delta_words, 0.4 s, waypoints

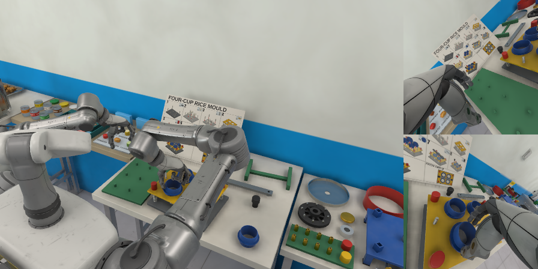R -91 771 899, 0 100 0, 94 0 34, 62, tips 12 10 134, 26 88 135, 8 89 135, -11 47 60. L -323 706 1080, 1 100 0, -72 0 -70, 71, tips 12 -7 134, 26 -94 136, 7 -94 135, -10 -44 71. Base. Camera 893, 1 52 85, 100 -3 0

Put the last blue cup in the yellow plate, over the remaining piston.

R right 128 up 23 near 76 tipaway 0 open 13t500495500i500509500m499508500r500496511 L right 0 tipaway 0t500500500i500500500m500500500r500500500 B500500500
